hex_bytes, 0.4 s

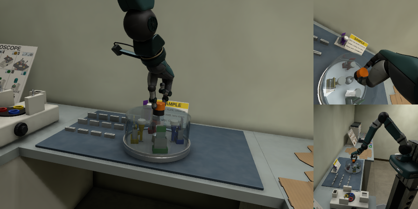R 19 167 636, 0 100 0, 62 0 78, 17, tips 15 25 125, 15 69 126, 7 45 63. Base. Camera 313, 2 26 97, 100 -7 0

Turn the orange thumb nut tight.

800800800800800800D037367D580E8B882D80D8007FF822800800800
